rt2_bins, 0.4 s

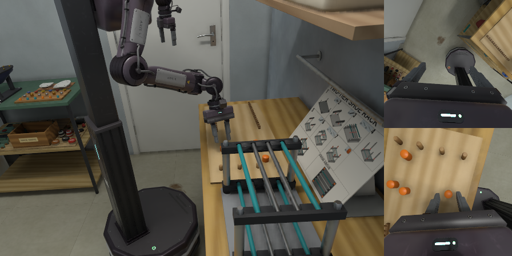R 240 -349 64, -9 -33 -94, -96 28 0, 40. L 372 245 333, 0 0 -100, 0 -100 0, 110. Base. Camera -328 -1053 634, 46 74 -49, 82 -56 -8

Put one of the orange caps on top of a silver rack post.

0 128 127 122 128 128 128 162 128 128 128 128 128 128 0 128 128 128
